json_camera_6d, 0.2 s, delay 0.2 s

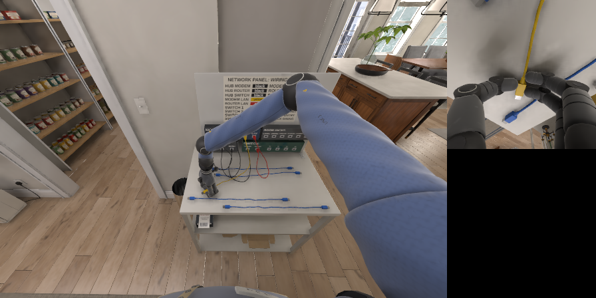R -100 258 918, -5 78 63, 68 49 -55, 11, tips 0 -18 159, 15 15 159, -15 16 160. Base. Head 0 42. Camera 811, 0 -74 -67
{"arm": {"position": [-0.100, 0.258, 0.918], "rotation": [0.733, -0.401, 0.550, 0.679, 0.485, -0.551], "gripper": 0.011, "thumb": [0.000, -0.018, 0.159], "index": [0.015, 0.015, 0.159], "middle": [-0.015, 0.016, 0.160]}, "base": [0.000, 0.000, 0.000], "head": [0.000, 0.734]}

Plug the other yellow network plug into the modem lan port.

{"arm": {"position": [-0.101, 0.259, 0.918], "rotation": [0.732, -0.400, 0.552, 0.680, 0.486, -0.550], "gripper": 0.011, "thumb": [0.000, -0.020, 0.158], "index": [0.015, 0.008, 0.160], "middle": [-0.015, 0.017, 0.160]}, "base": [0.000, 0.000, 0.000], "head": [0.002, 0.733]}
